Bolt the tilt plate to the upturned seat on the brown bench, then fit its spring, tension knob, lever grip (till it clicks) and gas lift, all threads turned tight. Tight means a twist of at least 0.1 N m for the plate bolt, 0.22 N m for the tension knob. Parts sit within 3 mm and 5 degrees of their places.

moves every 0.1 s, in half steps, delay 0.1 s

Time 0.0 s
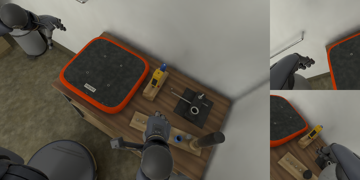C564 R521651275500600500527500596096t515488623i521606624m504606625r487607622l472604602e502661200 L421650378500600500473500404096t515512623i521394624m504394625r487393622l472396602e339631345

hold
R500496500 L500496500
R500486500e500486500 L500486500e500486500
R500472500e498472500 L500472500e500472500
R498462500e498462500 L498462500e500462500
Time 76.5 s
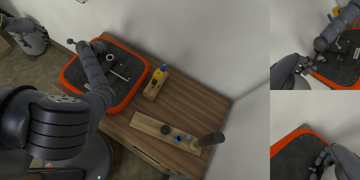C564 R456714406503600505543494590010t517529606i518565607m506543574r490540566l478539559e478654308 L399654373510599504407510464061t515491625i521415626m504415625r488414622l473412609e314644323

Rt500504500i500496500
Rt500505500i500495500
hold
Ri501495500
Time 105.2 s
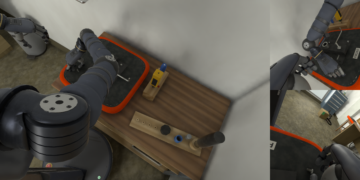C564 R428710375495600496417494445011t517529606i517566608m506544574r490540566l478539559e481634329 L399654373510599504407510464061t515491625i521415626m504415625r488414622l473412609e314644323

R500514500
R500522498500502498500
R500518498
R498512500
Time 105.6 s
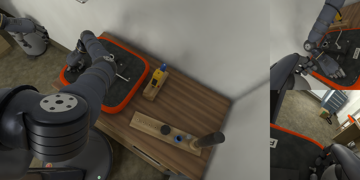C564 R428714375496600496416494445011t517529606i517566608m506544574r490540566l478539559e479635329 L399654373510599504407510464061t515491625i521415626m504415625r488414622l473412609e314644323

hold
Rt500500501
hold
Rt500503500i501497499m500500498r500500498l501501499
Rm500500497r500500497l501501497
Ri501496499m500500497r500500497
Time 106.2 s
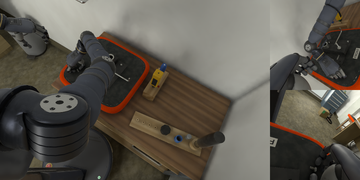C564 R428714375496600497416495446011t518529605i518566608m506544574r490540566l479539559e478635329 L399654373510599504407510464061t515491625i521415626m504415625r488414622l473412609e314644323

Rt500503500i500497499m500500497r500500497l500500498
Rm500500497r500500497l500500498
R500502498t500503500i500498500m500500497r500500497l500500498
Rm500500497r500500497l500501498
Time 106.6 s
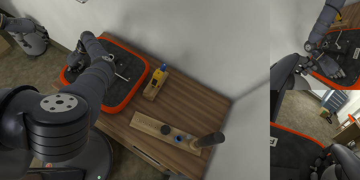C564 R428714375496600497416495445006t518532605i518562606m506544569r490540562l479540556e478635329 L399654373510599504407510464061t515491625i521415626m504415625r488414622l473412609e314644323

Rt500502500i500498500m500500497l500501498
Rt500502500i500498500m500500497r500501498
Rt500502500m500501498l500501498
Rt500502500i500498500r500501499
Rt500502500r500501499
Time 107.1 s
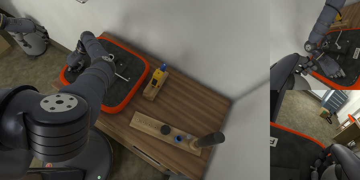C564 R428714375496600496416495445001t518535605i518559607m506544565r490541558l478541552e478635329 L399654373510599504407510464061t515491625i521415626m504415625r488414622l473412609e314644323

R500498500t500502500
R500492500t500502500i500498499
R500488500
R500484500t500503499i500497499
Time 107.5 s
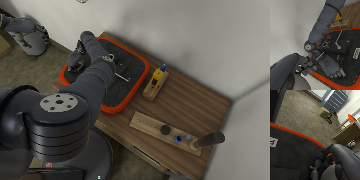C564 R428713375496600496416495445000t517536605i518558607m506544565r490542557l478541552e479635329 L399654373510599504407510464061t515491625i521415626m504415625r488414622l473412609e314644323

R500482500e516492503
R500482500e518490503
R500482500
R500482500
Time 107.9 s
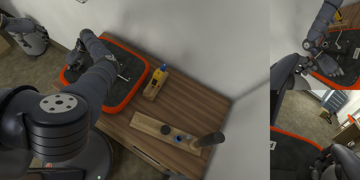C564 R428710375496600497416495446000t517537605i518558607m506544565r490542557l478541552e482634330 L399654373510599504407510464061t515491625i521415626m504415625r488414622l473412609e314644323

R500486500
hold
hold
R500498500502512498500
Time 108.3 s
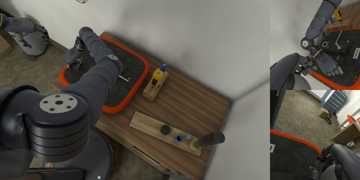C564 R428707375496600497416495445000t517537605i518558607m506544565r490542557l478541552e484633330 L399654373510599504407510464061t515491625i521415626m504415625r488414622l473412609e314644323

R500494500504524494500
R502492498503528490500t501503499
R502492498503530490500
R502492498505534490500
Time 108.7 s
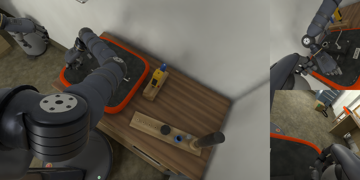C564 R428706375501600499408501461000t517537605i518558607m506544565r490542557l478541552e491634327 L399654373510599504407510464061t515491625i521415626m504415625r488414622l473412609e314644323

R502490498507534490500
R504490498509534489500
R504492498509534489500
R506492498510532491500e532490490
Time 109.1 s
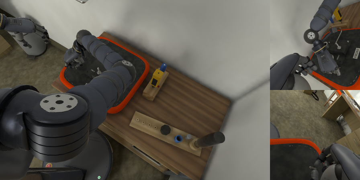C564 R429704375510599504402510486000t518537605i518558607m506544565r490542557l478541552e500634323 L399654373510599504407510464061t515491625i521415626m504415625r488414622l473412609e314644323

R508492498512532491500
R510494497513534489500
R510494497513532489500
R510494497514532491500
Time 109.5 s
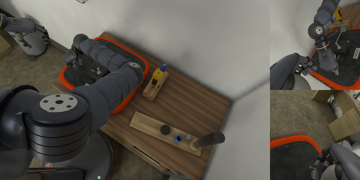C564 R431703375519598509402518512000t518537605i518558607m506544565r490542557l478541552e505633321 L399654373510599504407510464061t515491625i521415626m504415625r488414622l473412609e314644323

R512494497516532491500
R514496495518530491500
R518496495519530489500
R518496497521528489500
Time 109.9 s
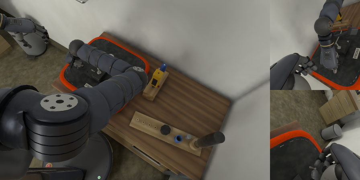C564 R435701374528595516409521536000t518537605i518558607m506544565r490542557l478541552e508635316 L399654373510599504407510464061t515491625i521415626m504415625r488414622l473412609e314644323

R518498497522528491500
R520500497522528491500
R520500497521526489500
R520500497523526489500
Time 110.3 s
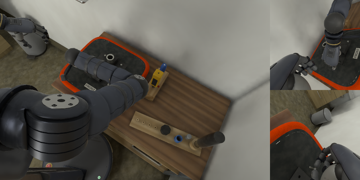C564 R439701374538590522419520556000t518537605i518558607m506544565r490542557l478541552e509639312 L399654373510599504407510464061t515491625i521415626m504415625r488414622l473412609e314644323

R518500497523528489500
R516502499521528487500e481522489
R514502499521526487500
R514504499521526489500
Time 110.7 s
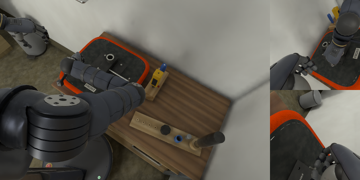C564 R443701374551582527435515574000t518537605i518558607m506544565r490542557l478541552e506645307 L399654373510599504407510464061t515491625i521415626m504415625r488414622l473412609e314644323

R512506499519528489500
R510510499519530487500
R506512500517530487500
R502516500515530487500
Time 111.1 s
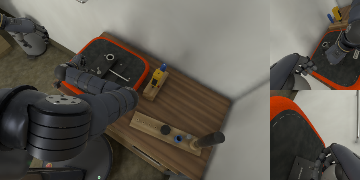C564 R447702374563573527453508588000t518537605i518558607m506544565r490542557l478541552e499650305 L399654373510599504407510464061t515491625i521415626m504415625r488414622l473412609e314644323

R498518502515530487500
R498520500511524489500
R498520500508518492500
R500520500
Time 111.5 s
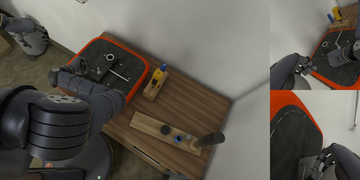C564 R447705373574564519474501596000t518537605i518558607m506544565r490542557l478541552e488654305 L399654373510599504407510464061t515491625i521415626m504415625r488414622l473412609e314644323

R500518500502502498500
R500510500
hold
R500500500
